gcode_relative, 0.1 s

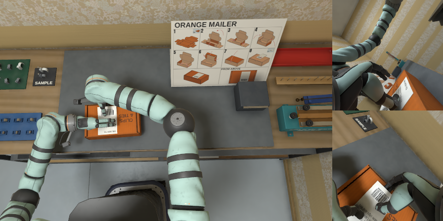R 515 20 899, -50 7 -86, 86 1 -50, 40, tips 13 13 105, 18 65 106, 4 66 105. L 449 10 903, 12 -67 -74, 9 75 -66, 47, tips 12 -9 101, 18 -69 105, 3 -70 105. Base. Camera 222 -198 1808, 28 -2 -96, -9 -100 0

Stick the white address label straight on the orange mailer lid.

T1 G91 G1 X5.2 Y-0.5 Z-2.6 A-1.1 B-3.4 C0.5 S39.9
T2 G91 G1 X0.0 Y0.0 Z0.0 A0.0 B0.0 C0.0 S60.3
